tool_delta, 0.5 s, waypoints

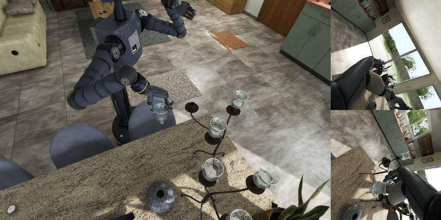R -13 587 475, 16 93 -33, 90 0 43, 38, tips 16 19 124, 21 70 125, 4 73 125, -13 71 122, -28 67 109. L 103 379 1014, -8 -13 -99, -98 -16 10, 96, tips 15 12 123, 21 -106 124, 4 -106 125, -13 -107 122, -28 -104 102. Camera 1087, 1 78 63, 100 -1 0

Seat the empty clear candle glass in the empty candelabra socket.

R457570431496500491485t499523495i500488497m500493498r501496499l500500500 L500501500500500500500
